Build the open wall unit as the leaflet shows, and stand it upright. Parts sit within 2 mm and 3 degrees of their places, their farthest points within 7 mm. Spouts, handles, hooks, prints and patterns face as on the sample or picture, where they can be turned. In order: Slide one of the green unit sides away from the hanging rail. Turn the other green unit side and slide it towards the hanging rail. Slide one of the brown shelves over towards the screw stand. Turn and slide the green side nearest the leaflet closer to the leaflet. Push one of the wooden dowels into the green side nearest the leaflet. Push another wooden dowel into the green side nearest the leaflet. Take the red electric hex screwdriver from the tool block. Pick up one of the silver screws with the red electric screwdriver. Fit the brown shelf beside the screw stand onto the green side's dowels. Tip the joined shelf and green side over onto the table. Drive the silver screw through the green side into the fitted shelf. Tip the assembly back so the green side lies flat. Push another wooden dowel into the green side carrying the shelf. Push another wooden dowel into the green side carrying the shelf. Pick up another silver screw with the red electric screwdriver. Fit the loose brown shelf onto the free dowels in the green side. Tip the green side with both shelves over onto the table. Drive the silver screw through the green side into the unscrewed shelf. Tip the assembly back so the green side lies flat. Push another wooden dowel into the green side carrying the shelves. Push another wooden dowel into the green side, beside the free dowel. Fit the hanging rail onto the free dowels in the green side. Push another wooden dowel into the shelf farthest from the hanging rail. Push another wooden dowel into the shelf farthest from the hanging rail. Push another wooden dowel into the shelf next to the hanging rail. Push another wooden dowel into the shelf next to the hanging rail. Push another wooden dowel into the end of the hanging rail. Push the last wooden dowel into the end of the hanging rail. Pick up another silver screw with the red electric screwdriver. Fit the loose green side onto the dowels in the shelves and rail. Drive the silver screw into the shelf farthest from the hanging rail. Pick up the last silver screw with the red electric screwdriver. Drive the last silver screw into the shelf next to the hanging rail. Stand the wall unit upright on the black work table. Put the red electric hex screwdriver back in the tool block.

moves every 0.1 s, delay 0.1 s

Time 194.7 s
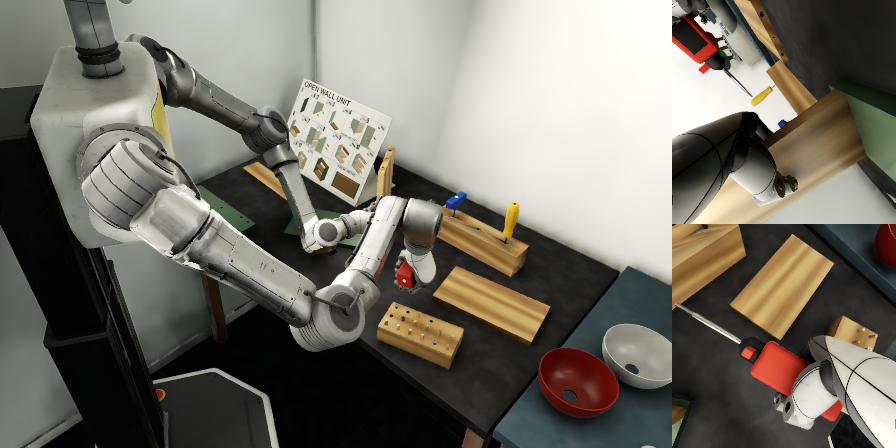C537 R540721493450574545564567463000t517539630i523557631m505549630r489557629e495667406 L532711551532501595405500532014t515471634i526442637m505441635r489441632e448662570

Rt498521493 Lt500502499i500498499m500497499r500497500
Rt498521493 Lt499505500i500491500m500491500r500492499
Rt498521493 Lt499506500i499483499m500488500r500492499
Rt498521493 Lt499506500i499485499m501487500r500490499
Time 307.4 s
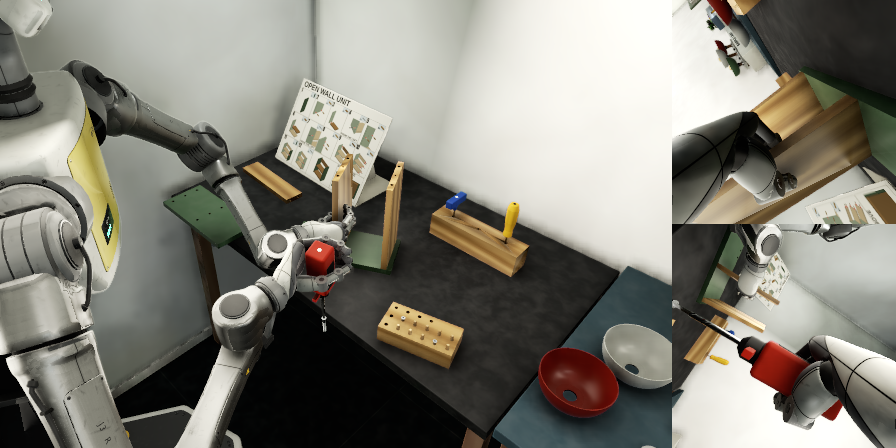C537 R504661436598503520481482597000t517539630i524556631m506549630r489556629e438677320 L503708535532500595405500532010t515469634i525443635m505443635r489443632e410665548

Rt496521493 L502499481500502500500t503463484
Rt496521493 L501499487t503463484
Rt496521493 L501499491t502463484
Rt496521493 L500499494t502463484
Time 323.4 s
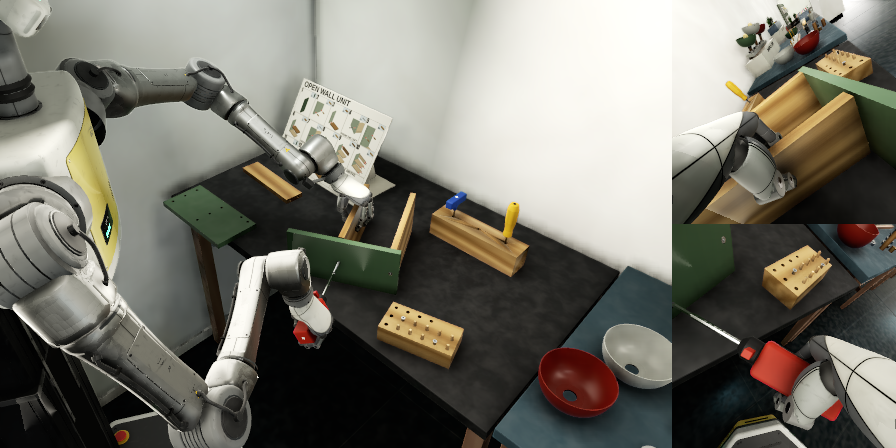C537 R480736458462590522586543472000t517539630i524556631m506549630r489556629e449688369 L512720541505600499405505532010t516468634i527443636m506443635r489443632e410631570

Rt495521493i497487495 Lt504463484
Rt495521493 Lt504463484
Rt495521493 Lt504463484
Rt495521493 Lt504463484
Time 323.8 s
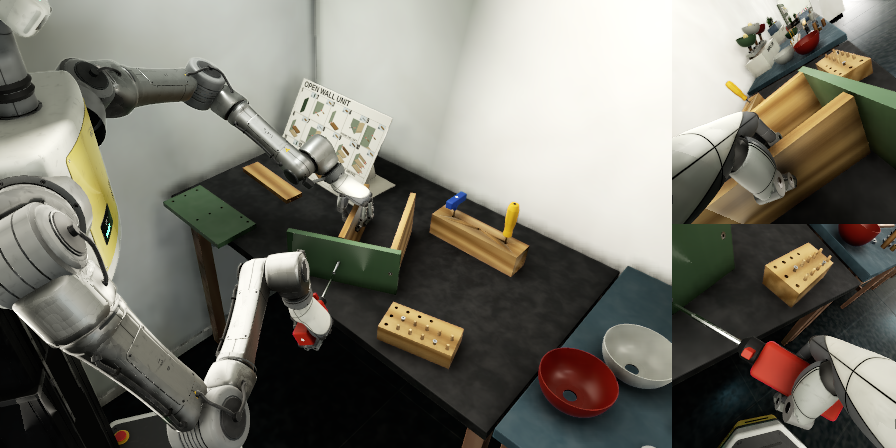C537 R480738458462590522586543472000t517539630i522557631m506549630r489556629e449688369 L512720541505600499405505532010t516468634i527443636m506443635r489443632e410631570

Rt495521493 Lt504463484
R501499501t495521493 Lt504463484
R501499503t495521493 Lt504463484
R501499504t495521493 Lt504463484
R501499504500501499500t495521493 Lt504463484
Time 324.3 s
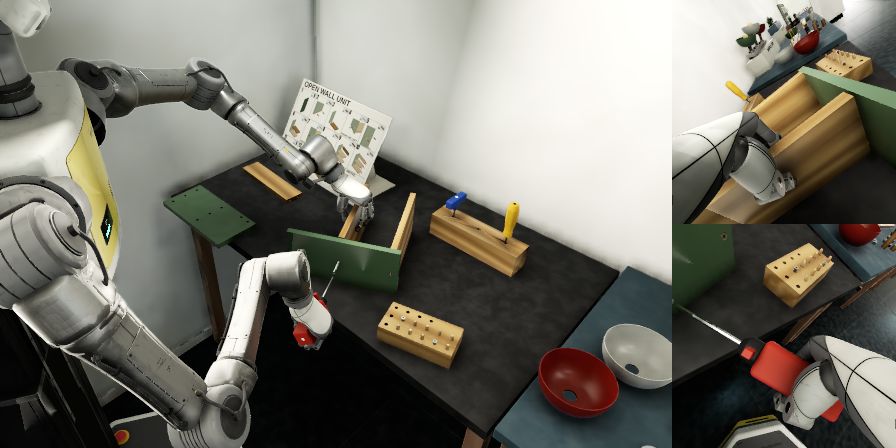C537 R480738459462590522586543472000t517539630i522557631m506549630r489556629e449688370 L512720541505600499405505532010t516468634i527443636m506443635r489443632e410631570

R502499503t495521493 Lt504463484
R502499502t495521493 Lt504463484
R501499501t495521493 Lt504463484
R499499501t495521493 Lt504463484
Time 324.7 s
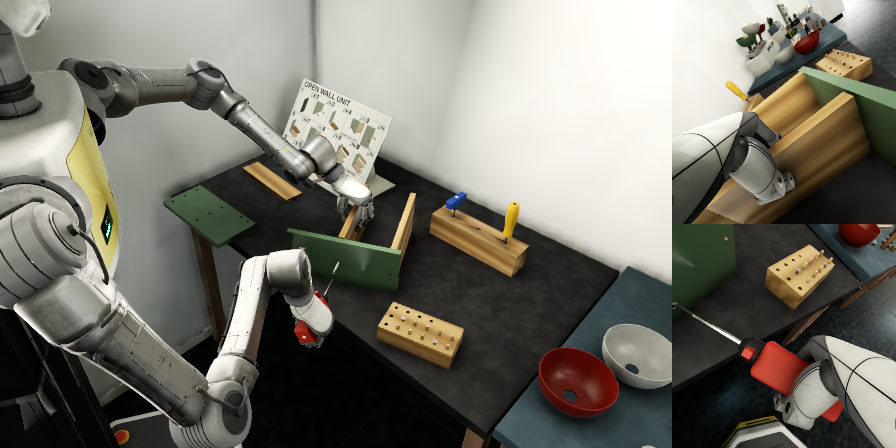C537 R481738460463590522586542471000t517539630i522557631m506549630r489556629e449688372 L512720541505600499405505532010t516468634i527443636m506443635r489443632e410631570

Rt495521493 Lt504463484
R498498500t495521493 Lt504463484
R499497500t495521493 Lt504463484
R501497500t494521493 Lt504463484
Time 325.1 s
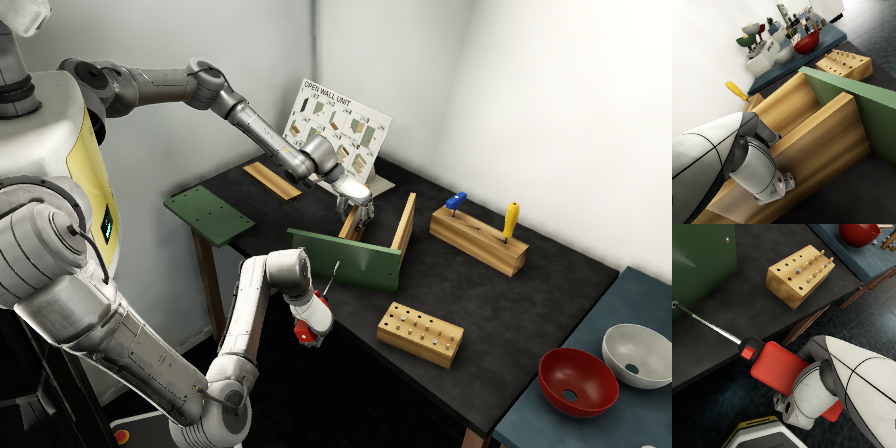C537 R481738460463590523586542471000t517539630i522557631m506549630r489556629e449688372 L512720541505600499405505532010t516468634i527443636m506443635r489443632e410631570

R502498499t494521493 Lt504463484
R502500499t494521493 Lt504463484
R501500500t494521493 Lt504463484
R500499502t494521493 Lt504463484
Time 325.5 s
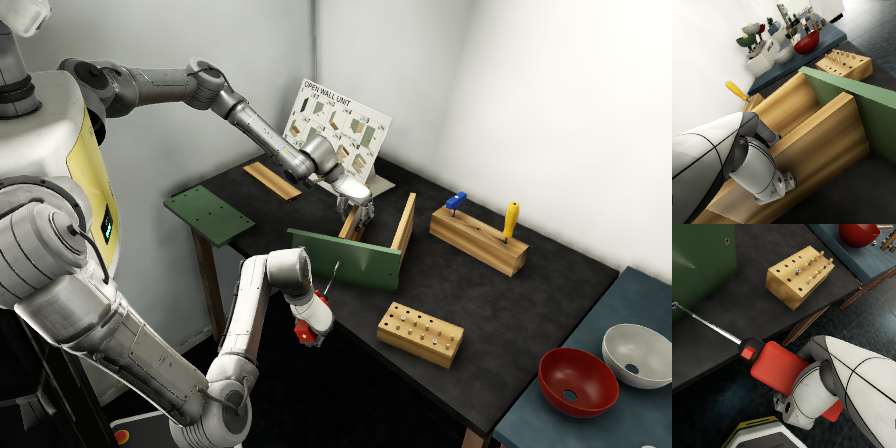C537 R481737460463590523586542471000t517539630i522557631m506549630r489556629e449688372 L512720541505600499405505532010t516468634i527443636m506443635r489443632e410631570

R500497502t494521493 Lt504463484
R500496502t494521493 Lt504463484
R501496501t494521493 Lt504463484
R501496500t494521493 Lt504463484
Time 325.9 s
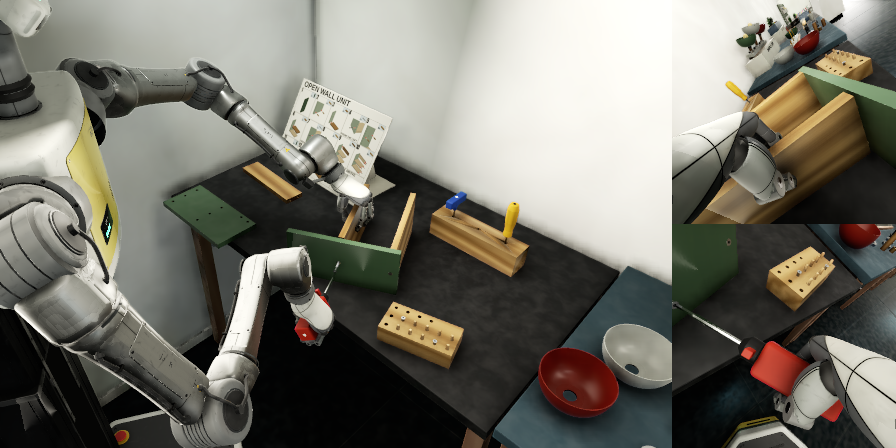C537 R481737461463590523586542471000t517539630i522557631m506549630r489556629e450687373 L512720541505600499405505532010t516468634i527443636m506443635r489443632e410631570

R501497500t494521493 Lt504463484
Rt494521493 Lt504463484
Rt494521493 Lt504463484
Rt494521493 Lt504463484
Rt494521493 Lt504463484
R500499502t493521493 Lt504463484
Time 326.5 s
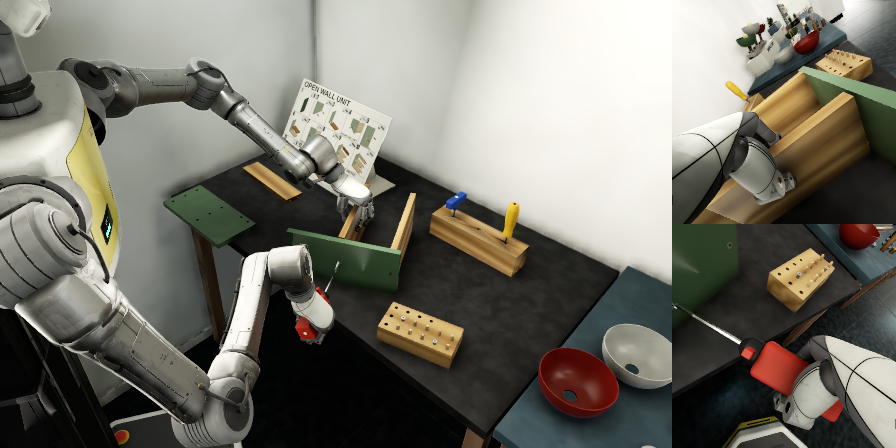C537 R482736461463590523586542471000t517539630i522557631m506549630r489556629e450687373 L512720541505600499405505532010t516468634i527443636m506443635r489443632e410631570

R501499504t493521493 Lt504463484
R502498505t493521493 Lt504463484
R502498505t493521493 Lt504463484
Rt493521493 Lt504463484
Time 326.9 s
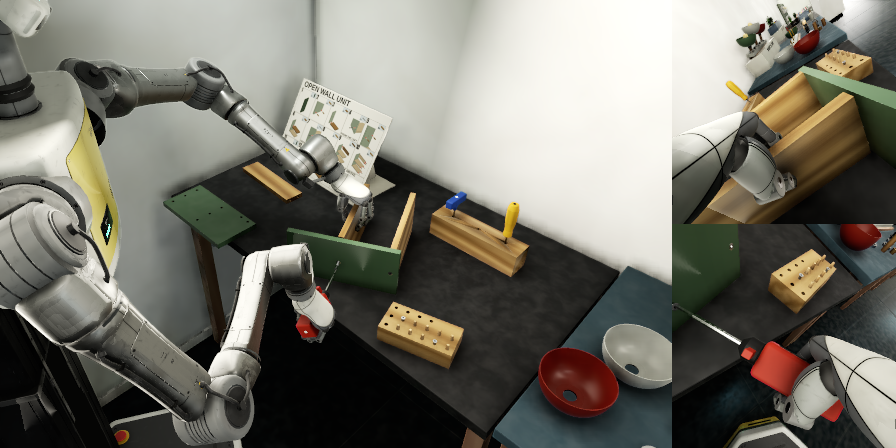C537 R482736463463590523586542471000t517539630i522557631m506549630r489556629e450687374 L512720541505600499405505532010t516468634i527443636m506443635r489443632e410631570

R501499503t493521493 Lt504463484
R501499504t493521493 Lt504463484
R501498504t493521493 Lt504463484
Rt493521493 Lt504463484
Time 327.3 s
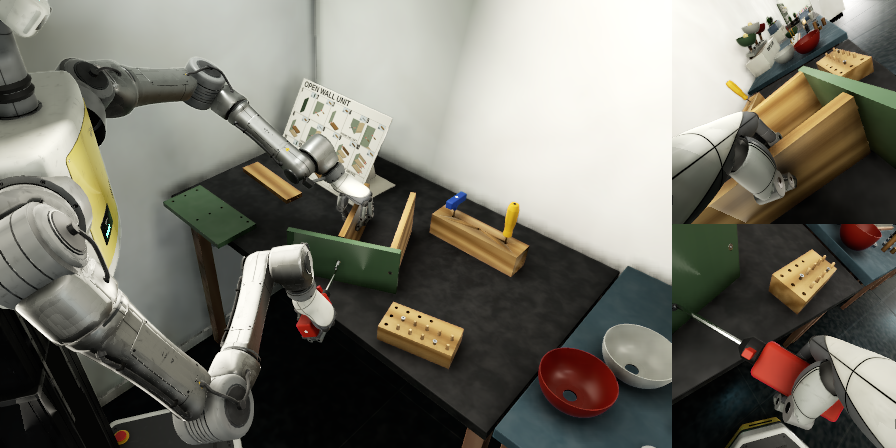C537 R482737463464590523586542471000t517539630i522557631m506549630r489556629e450687375 L512720542505600500405505532010t515468634i527443636m506443635r489443632e410630570

R501498504t493521493 Lt504463484
R501498504t493521493 Lt504463484
Rt493521493 Lt504463484
R501497504t493521493 Lt504463484
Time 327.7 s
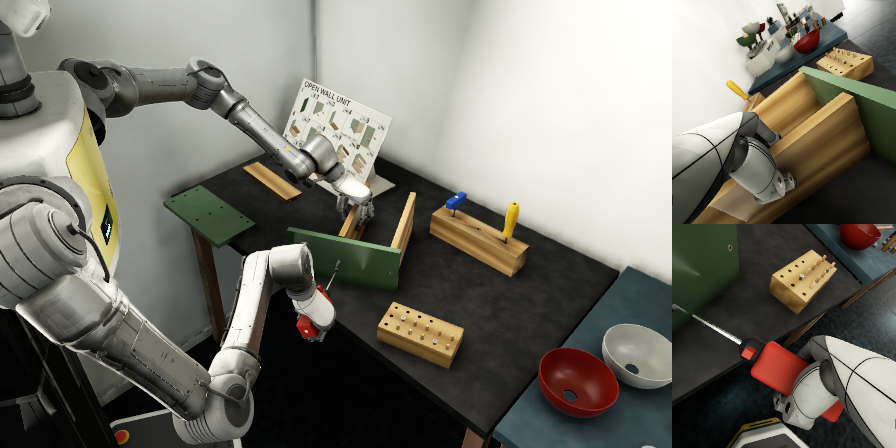C537 R482736463464590524586542471000t517539630i522557631m506549630r489556629e450687375 L512720542505600500405505532010t515468634i527443636m506443635r489443632e410630570

R501498505t493521493 Lt504463484
Rt493521493 Lt504463484
Rt492521493 Lt504463484
Rt492521493 Lt504463484i494520490
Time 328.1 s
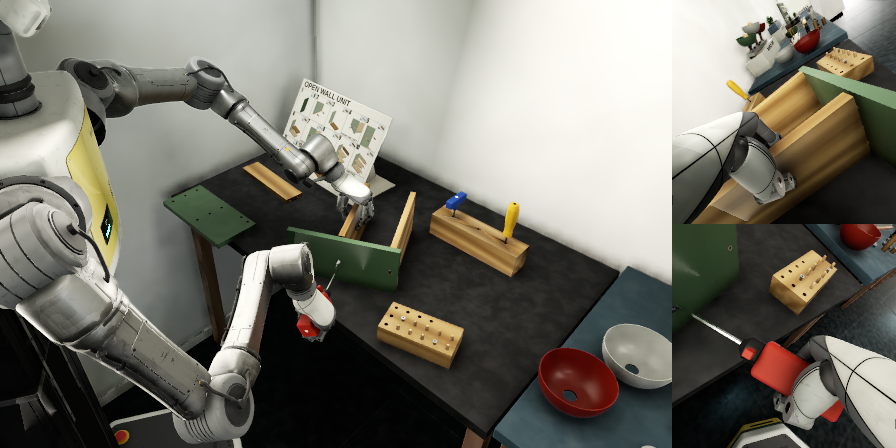C537 R483736464464590524586542471000t517539630i522557631m506549630r489556629e450687375 L512720542505600500405505532010t515468634i527443636m506443635r489443632e410630570

Rt492521493 Lt504463484
Rt492521493 Lt504463484
R501497505t492521493 Lt504463484
Rt492521493 Lt504463484
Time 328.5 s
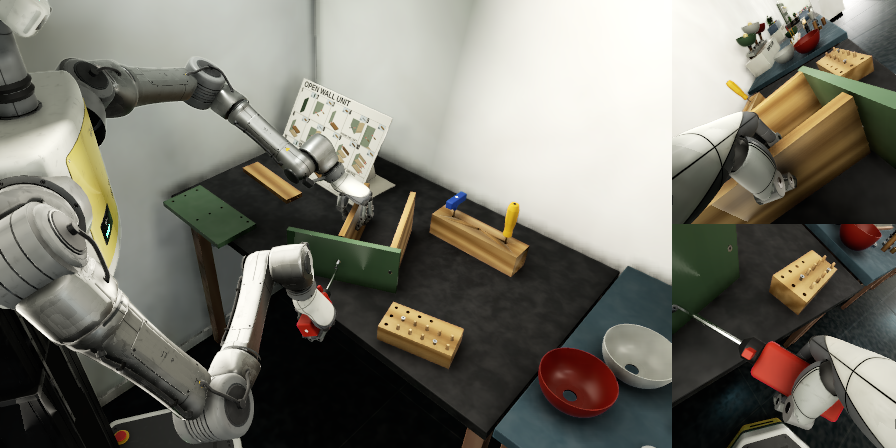C537 R483736464464590524586542471000t517539630i522557631m506549630r489556629e450687375 L512720542505600500405505532010t515468634i526443635m506443635r489443632e410630570

Rt492521493 Lt504463484
R501498504t492521493i500487495 Lt504463484
Rt492521493 Lt504463484
R501498505t492521493 Lt504463484
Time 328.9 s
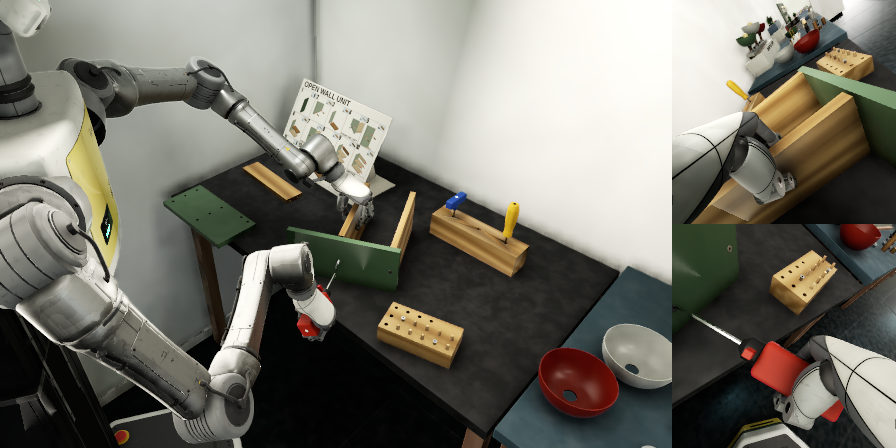C537 R483736464464590524586542471000t517539630i523557631m506549630r489556629e450687375 L512720542505600500405505532010t515468634i526443635m506443635r489443632e410630570

Rt492521492i499488495 Lt504463484
Rt492521492 Lt504463484
Rt502524491i499489496 Lt504463484
Rt502523492 Lt504463484
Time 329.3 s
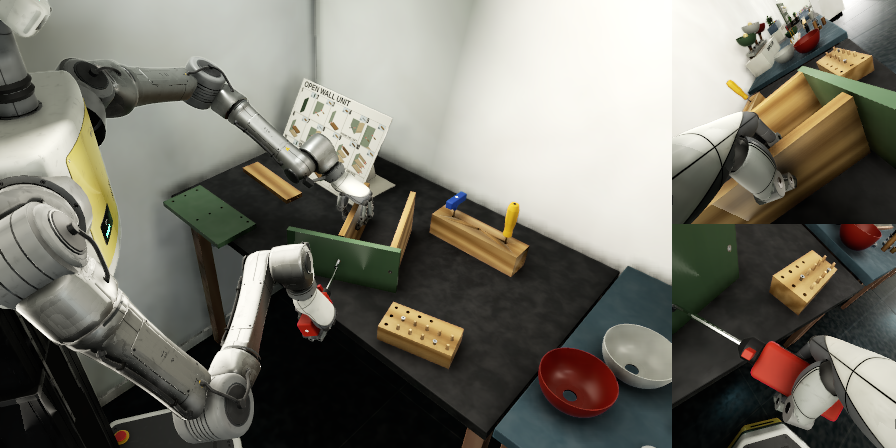C537 R483737464464590524586542471000t517540629i523556631m506549630r489556629e450687375 L512720542505600500405505532010t515468634i526443635m506443635r489443632e410630570

Rt502523492 Lt504463484
Rt502523492r499499500 Lt504463484
Rt502523492 Lt504463484
Rt502523492r500499500 Lt504463484
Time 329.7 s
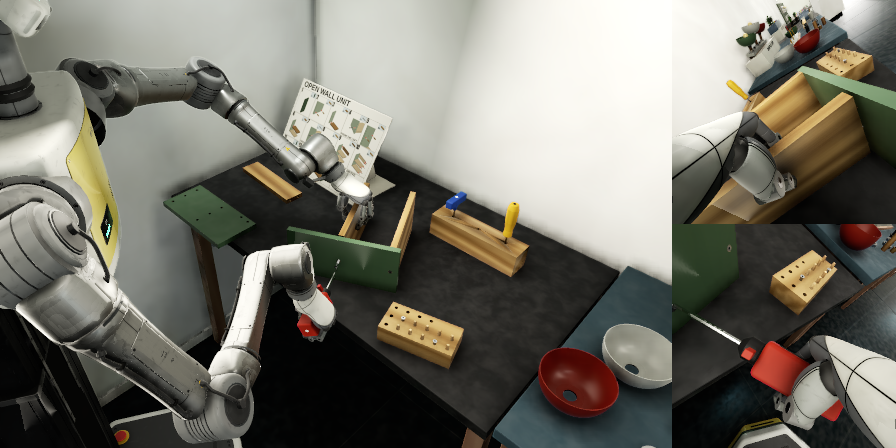C537 R483737464464590524586542471000t517540629i524557631m506549630r488557630e450687375 L512720542505600500405505532010t515468634i526443635m506443635r489443632e410630570

Rt502523491 Lt504463484
Rt502523491 Lt504463484
Rt502523492r500498499 Lt504463484
Rt501522492 Lt504463484
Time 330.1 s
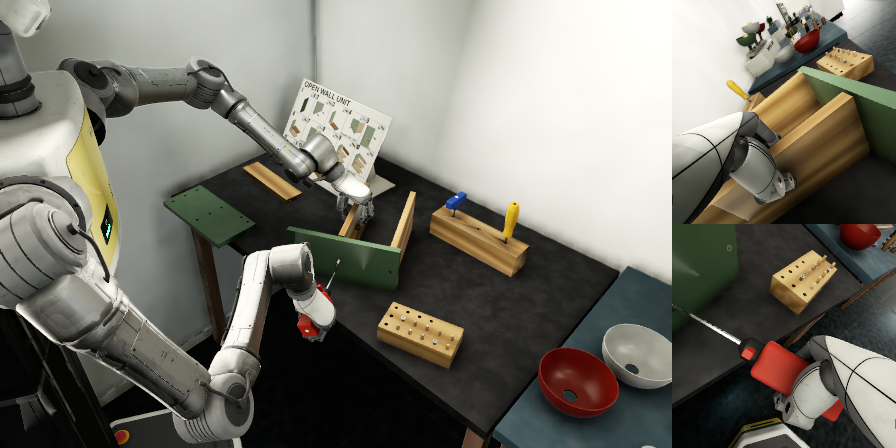C537 R483737464464590524586542471000t517540629i524557631m506549630r489557630e450687375 L512720542505600500405505532010t515468634i526443635m506443635r489443632e410630570

Rt501522492 Lt504463484
Rt501523492r500499500 Lt504463484
Rt501522492 Lt504463484
Rt501522492 Lt504463484
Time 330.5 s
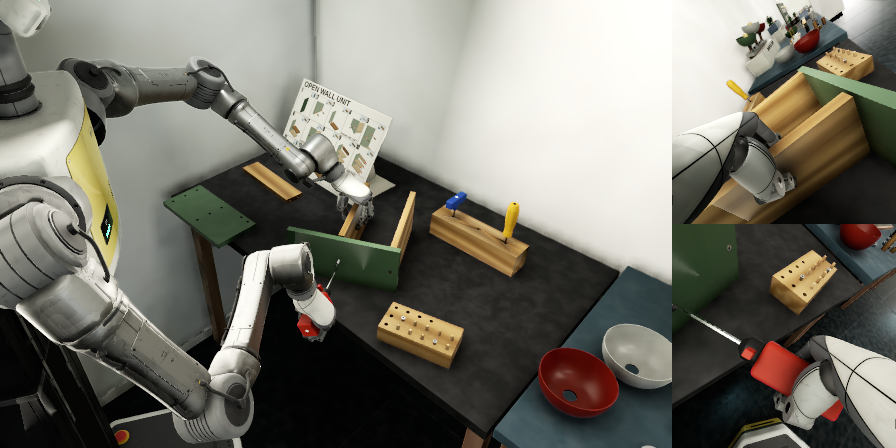C537 R483737464464590524586542471000t517540629i524557631m506549630r489557630e450687375 L512720542505600500405505532010t515468634i526443635m506443635r489443632e410630570

Rt501523492 Lt504463484
Rt501522492r500498499 Lt504463484
Rt501522492 Lt504463484
Rt501523492 Lt504463484
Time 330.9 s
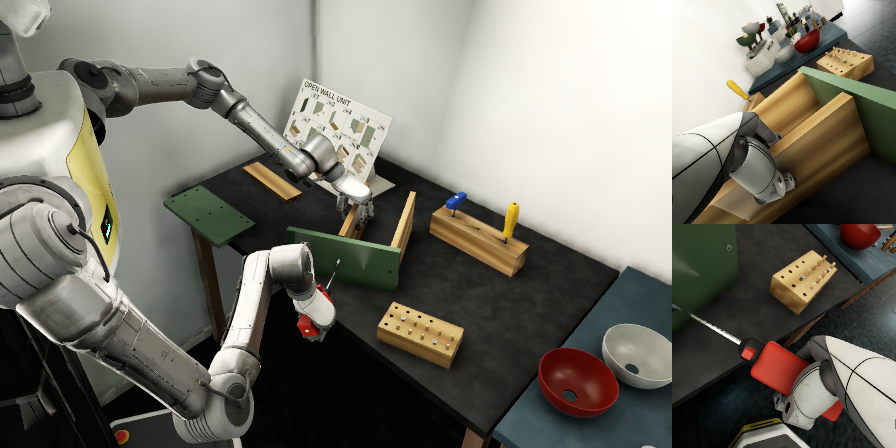C537 R483737464464590524586542471000t517540629i524557631m506549630r489557629e450687375 L512720542505600500405505532010t515469634i526443635m506443635r489443632e410630570

Rt501523492r500499500 Lt504463484
Rt501523492 Lt504463484
Rt501523492 Lt504463484
Rt501523492 Lt504463484
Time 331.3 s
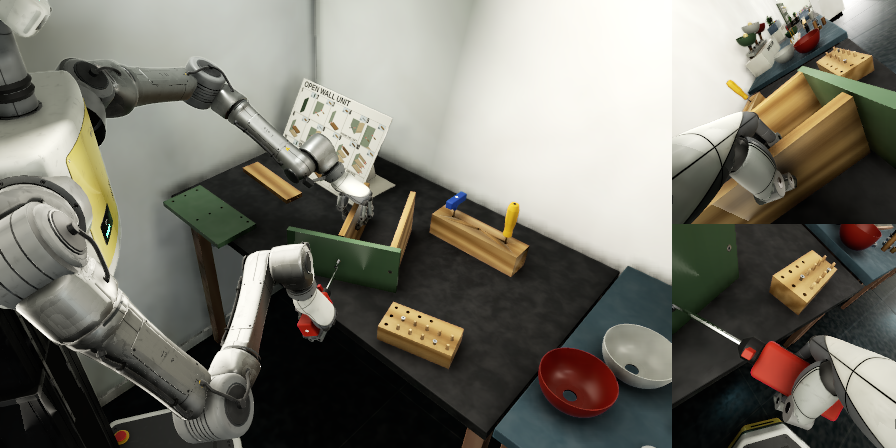C537 R483737464464590524586542471000t517540629i524557631m506549630r489557630e450687375 L512720542505600500405505532010t515469634i526443635m506443635r489443632e410630570

Rt501523492 Lt504463484
Rt501523492 Lt504463484
Rt501523492 Lt504463484
Rt501523492 Lt504463484
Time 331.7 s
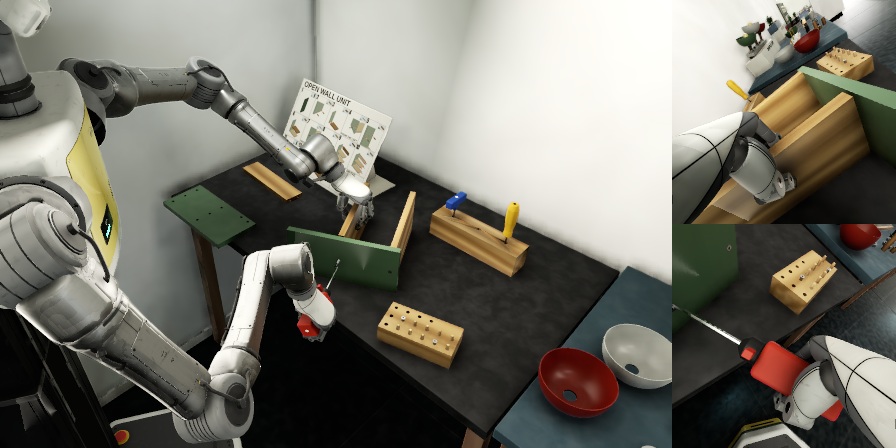C537 R483737464464590524586542471000t517540629i524557631m506549630r489557630e450687375 L512720542505600500405505532010t515469634i526443635m506443635r489443632e410630570

Rt501523492 Lt504463484
Rt501523492 Lt504463484
R501497504t501523492 Lt504463484
R501496504498498501500t501523492 Lt504463484
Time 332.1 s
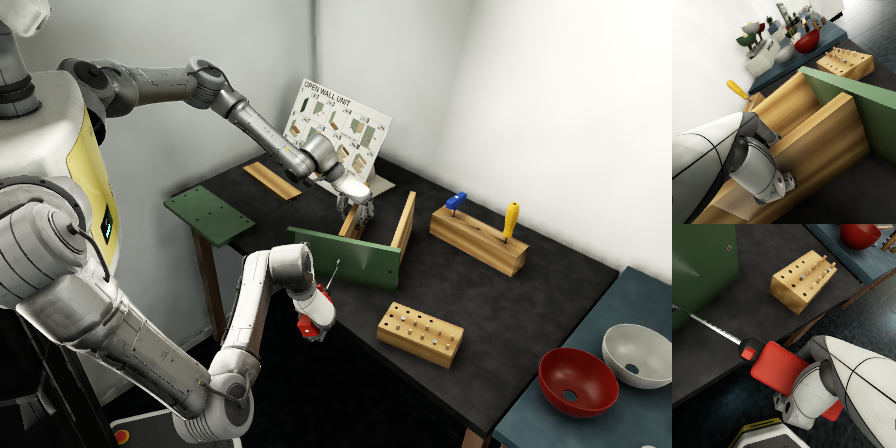C537 R483736464464590524586542471000t517540629i524557631m506549630r489557630e450687375 L512720542505600500405505532010t515469634i526443635m506443635r489443632e410630570

R501496504497498501500t501523492r500498499 Lt504463484
R501496505497498501500t501523492 Lt504463484
R501496505497498501500t501523492 Lt504463484
R501496504497498501500t502523492r500499500 Lt504463484
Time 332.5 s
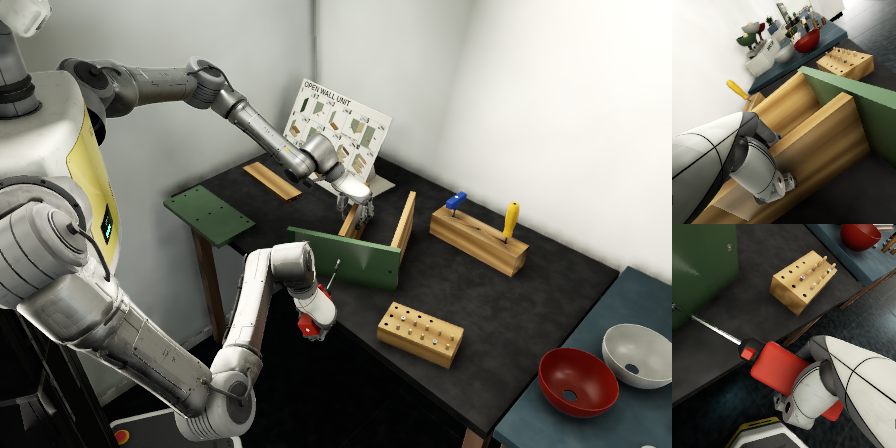C537 R483736464463590522586542471000t517540629i524557631m506549630r489556629e451687376 L512720542505600500405505532010t515469634i526443635m506443635r489443632e410630570

Rt502523491 Lt504463484
R501497505t502523491 Lt504463484
Rt502523492 Lt504463484
Rt501522492 Lt504463484
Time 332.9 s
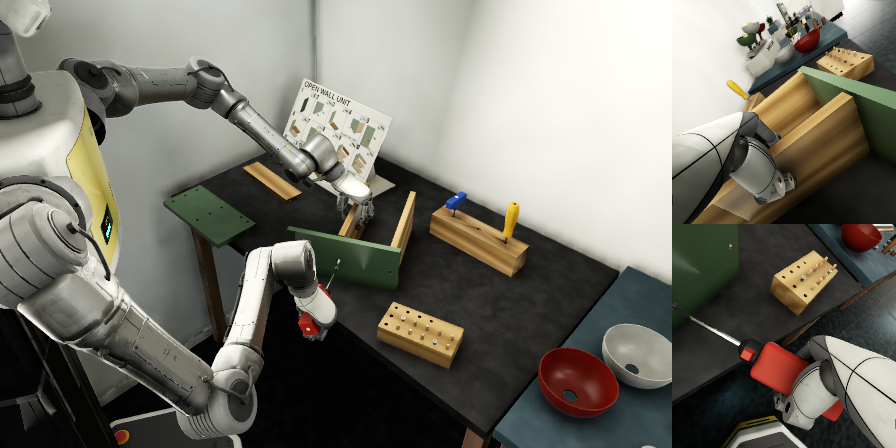C537 R483736464462590521586542471000t517540629i524557631m506549630r489557630e451687376 L512720542505600500405505532010t515469634i526443635m506443635r489443632e410630570

Rt501522492 Lt504463484
Rt501523492 Lt504463484
Rt501523492 Lt504463484
Rt501523492 Lt504463484
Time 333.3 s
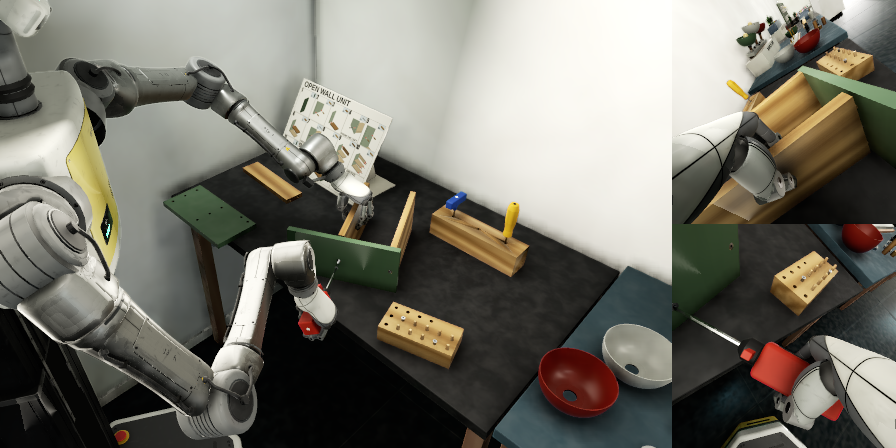C537 R483736464462590521586542471000t517540629i524557631m506549630r489557630e451687376 L512720542505600500405505532010t515469634i526443635m506443635r489443632e410630570

Rt502523492 Lt504463484
Rt502523492 Lt504463484
Rt502523492 Lt504463484
R501497505t502523492 Lt504463484
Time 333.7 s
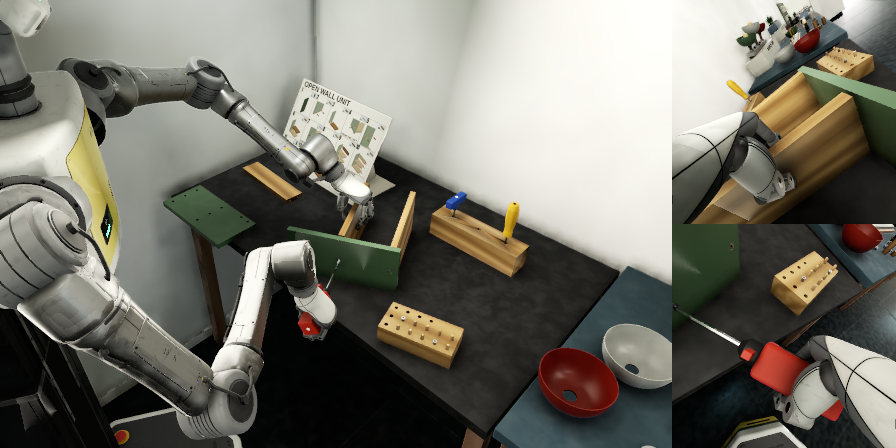C537 R483736464462590521586542471000t517540629i524557631m506549630r489557630e451687376 L512720542505600500405505532010t515469634i526443635m506443635r489443632e410630570

Rt502523492 Lt504463484
Rt502523492 Lt504463484
Rt502523491 Lt504463484
Rt502523491 Lt504463484
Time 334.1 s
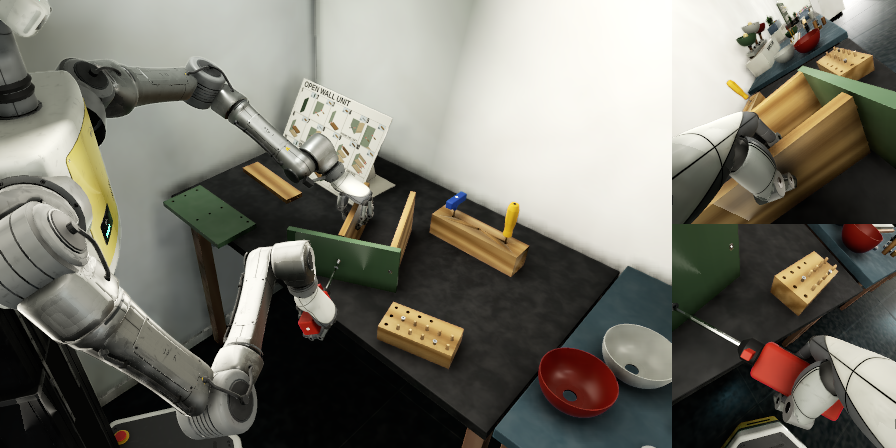C537 R483736464463590521586542471000t517540629i524557631m506549630r489557630e451687376 L512720542505600500405505532010t515469634i526443635m506443635r489443632e410630570

Rt502523492 Lt504463484
Rt501522492 Lt504463484
Rt501522492 Lt504463484
Rt501523492 Lt504463484
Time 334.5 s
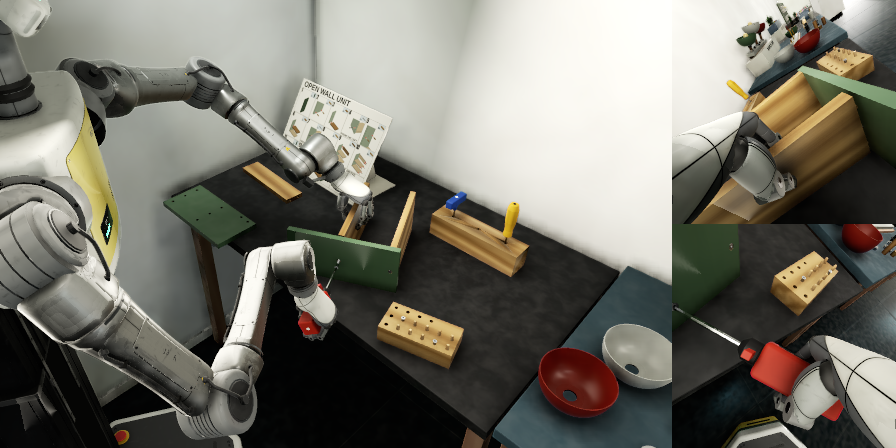C537 R483736464463590521586542471000t517540629i524557631m506549630r489557630e451687376 L512720542505600500405505532010t515469634i526443635m506443635r489443632e410630570

Rt501522492 Lt504463484
Rt501522492 Lt504463484
Rt501523492 Lt504463484
R502497505t501523492 Lt504463484
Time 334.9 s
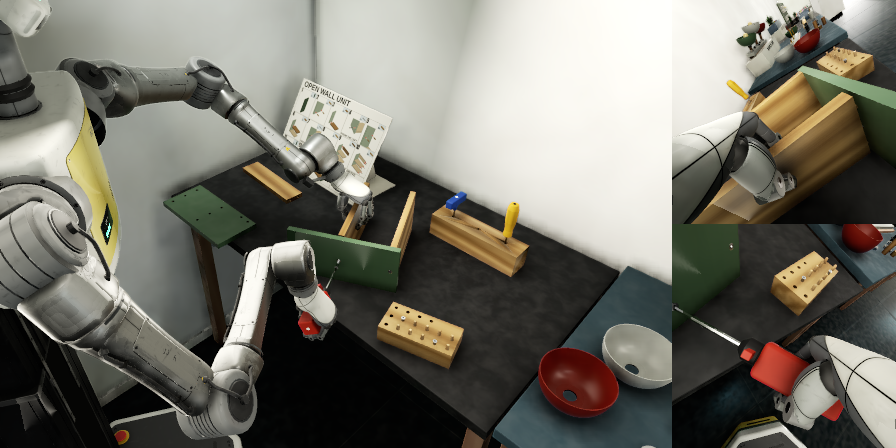C537 R483736464462590521586542471000t517540629i524557631m506549630r489557630e451687376 L512720542505600500405505532010t515469634i526443635m506443635r489443632e410630570

Rt501523492 Lt504463484
Rt502523492 Lt504463484
Rt502523492 Lt504463484
Rt502523492 Lt504463484
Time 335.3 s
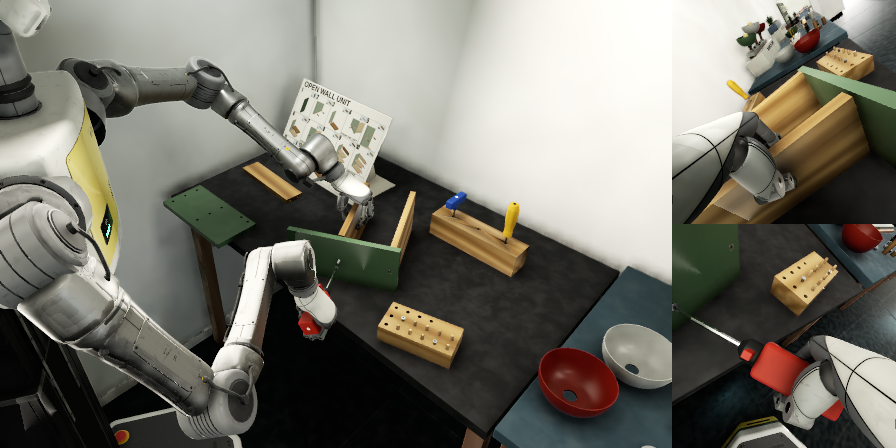C537 R483736464462590521586542471000t517540629i524557631m506549630r489557630e451687376 L512720542505600500405505532010t515469634i525443635m506443635r489443632e410630570

Rt502523492 Lt504463484
Rt502523492 Lt504463484
Rt502523492 Lt504463484
Rt502523492 Lt504463484
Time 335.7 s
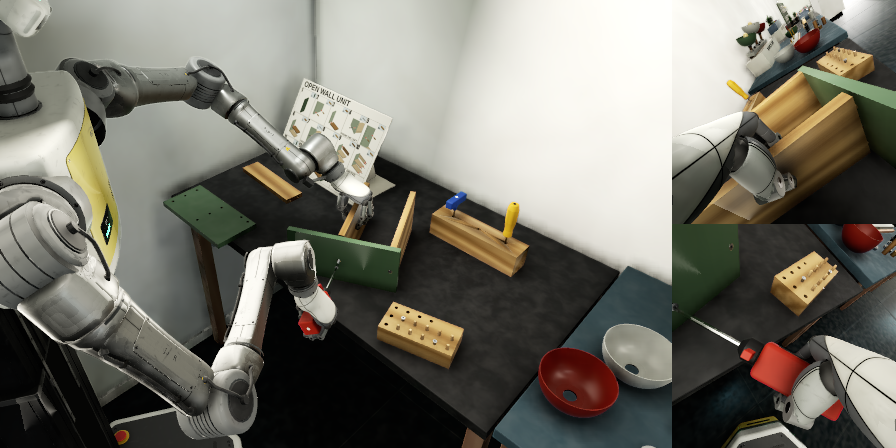C537 R483736464463590521586542471000t517540629i524557631m506549630r489557630e451686376 L512720543505600500405505532010t515469634i526443635m506443635r489443632e410630570

Rt502523492 Lt504463484
Rt502523492 Lt504463484
Rt502523492 Lt504463484
Rt502523492 Lt504463484
